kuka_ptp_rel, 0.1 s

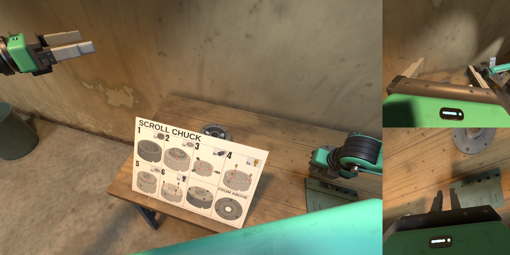R joints 63 103 -98 133 -131 56 85, 336 -511 107, 25 -16 -95, -63 -78 -3, 19. L joints 51 54 -31 119 -77 39 -10, 576 149 508, 43 -90 -7, -89 -44 14, 110. Torso joints 724. Base. Camera 129 -16 691, 63 -12 -76, -19 -98 0

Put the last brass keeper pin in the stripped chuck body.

R: PTP_REL {A1 -0.83, A2 1.11, A3 -1.49, A4 -1.19, A5 -1.32, A6 -1.77, A7 1.99}
